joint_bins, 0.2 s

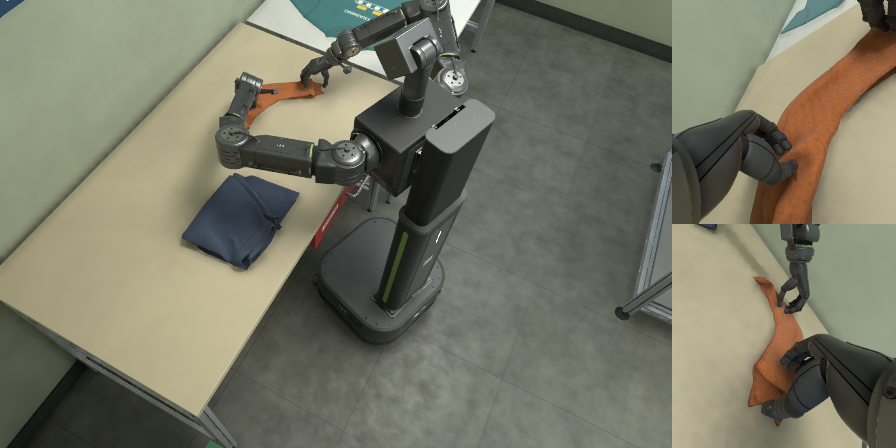R joints 105 45 -120 111 78 -28 21, 515 -85 852, 6 7 -100, 61 79 9, 53, tips 13 7 105, 18 72 105, 3 72 105, -10 73 102, -22 70 93. L joints 88 41 -99 93 69 -46 32, 601 127 835, 0 0 -100, -87 49 0, 14, tips 13 -28 103, 17 -54 104, 4 -56 104, -11 -53 102, -23 -54 92. Torso joints 619. Base. Camera -481 847 2158, 35 -39 -86, -69 -72 5

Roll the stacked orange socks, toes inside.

123 128 127 126 122 132 131 169 128 128 128 128 128 128 128 128 128 128 128 128 128 129 128 128 128 128 128 128 128 128 54 128 129 128 128 127 129 128 128 128 128 129 128 128 129 128 128 128 128 128
